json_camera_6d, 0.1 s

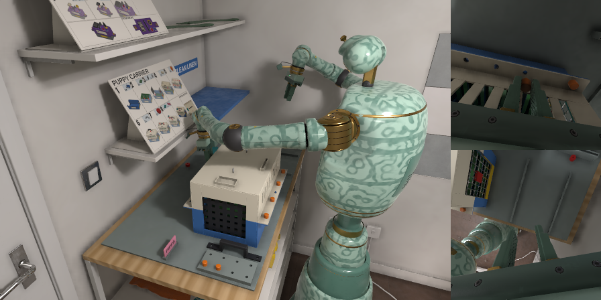R 309 -261 1512, -23 89 40, -16 -44 88, 31. L -69 50 1365, 12 91 40, 35 -42 84, 16. Base. Camera 1728, -1 -89 -45
{"right": {"position": [0.309, -0.261, 1.512], "rotation": [-0.959, -0.140, -0.247, -0.162, -0.443, 0.882], "gripper": 0.031}, "left": {"position": [-0.069, 0.050, 1.365], "rotation": [-0.929, -0.035, 0.367, 0.347, -0.417, 0.840], "gripper": 0.016}, "base": [0.000, 0.000, 0.000]}

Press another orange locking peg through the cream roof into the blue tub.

{"right": {"position": [0.309, -0.261, 1.512], "rotation": [-0.959, -0.140, -0.247, -0.163, -0.443, 0.882], "gripper": 0.031}, "left": {"position": [-0.063, 0.071, 1.372], "rotation": [-0.929, -0.036, 0.367, 0.348, -0.418, 0.839], "gripper": 0.000}, "base": [0.000, 0.000, 0.000]}
